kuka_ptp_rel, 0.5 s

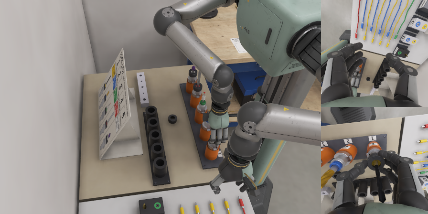R joints 84 -9 -106 105 -72 -11 126, 304 123 1001, -1 7 -100, 23 97 7, 35, tips 0 -23 144, 23 18 145, 0 29 147, -23 16 145. L joints 125 71 -127 122 -81 7 -42, 417 384 1136, 0 0 -100, 100 0 0, 56, tips 0 38 145, 23 -36 146, 0 -36 147, -23 -36 146. Torso joints 908. Base. Camera 760 699 1951, -24 -62 -74, -94 35 1

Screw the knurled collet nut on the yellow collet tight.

R: PTP_REL {A1 2.10, A2 -1.89, A3 -1.62, A4 0.76, A5 0.77, A6 -0.22, A7 24.88}
R: GRIP(37.7)
R: SET_thumb({thumb_x 0.0, thumb_y -20.4, thumb_z 7.0})
R: SET_index({index_x 0.0, index_y 7.9, index_z 2.6})
R: SET_middle({middle_x 0.0, middle_y 21.4, middle_z 5.3})
R: SET_ring({ring_x 0.0, ring_y 4.6, ring_z 1.1})
L: PTP_REL {A1 0.15, A2 -0.11, A3 0.11, A4 0.01, A5 -0.18, A6 0.21, A7 0.10}
L: GRIP(55.7)
SET_torso({t1 -1.6})
